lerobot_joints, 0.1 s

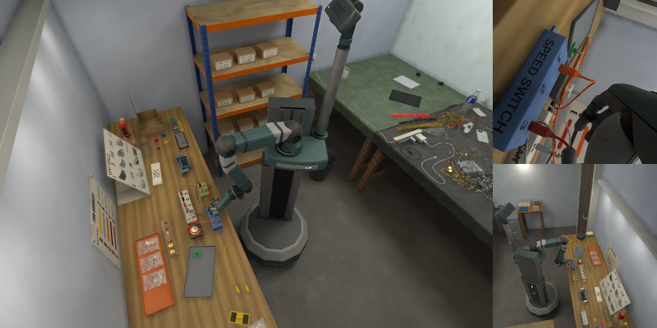R joints 59 76 125 -94 -73, 272 -412 87, -13 -91 -40, 99 -16 5, 14, tips 17 26 106, 17 68 108, 7 44 74. Torso joints 794. Base. Camera 1029 -130 1311, -66 -6 -75, -9 100 0
{"j1.pos": 59.3, "j2.pos": 75.9, "j3.pos": 125.1, "j4.pos": -94.0, "j5.pos": -73.1, "grip.pos": 15, "thumb_x.pos": 17.2, "thumb_y.pos": 26.3, "thumb_z.pos": 106.3, "index_x.pos": 17.4, "index_y.pos": 67.9, "index_z.pos": 108.0, "middle_x.pos": 6.6, "middle_y.pos": 43.6, "middle_z.pos": 74.0, "t1.pos": 794.2, "forward.pos": 0.0, "left.pos": 0.0, "turn_left.pos": 0.0}

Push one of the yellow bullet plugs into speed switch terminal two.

{"j1.pos": 58.3, "j2.pos": 71.9, "j3.pos": 130.1, "j4.pos": -95.1, "j5.pos": -72.9, "grip.pos": 15, "thumb_x.pos": 17.1, "thumb_y.pos": 26.2, "thumb_z.pos": 106.3, "index_x.pos": 17.4, "index_y.pos": 68.0, "index_z.pos": 107.9, "middle_x.pos": 6.7, "middle_y.pos": 43.6, "middle_z.pos": 74.1, "t1.pos": 794.2, "forward.pos": 0.0, "left.pos": 0.0, "turn_left.pos": 0.0}
